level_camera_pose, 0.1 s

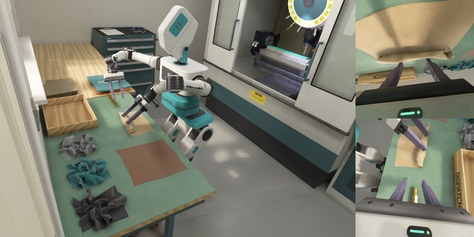R -344 756 1493, 27 85 -46, -87 0 -50, 50. L -256 795 1287, -68 64 -36, 47 0 -89, 80. Base. Camera 837, 4 51 86, 100 -8 0
R414689623527585454413500450050 L436699572432564464547500411080 B500500500

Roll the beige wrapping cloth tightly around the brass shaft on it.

hold
